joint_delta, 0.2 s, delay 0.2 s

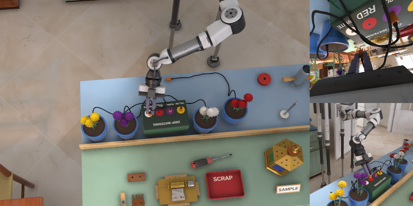R joints -20 102 109 90 132 60 -90, 934 -201 174, 78 2 -63, -2 100 1, 13. Torso joints 678. Camera 1477 -122 1702, -36 -4 -93, -14 99 1

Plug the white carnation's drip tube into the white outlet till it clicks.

R509498536536531505433487
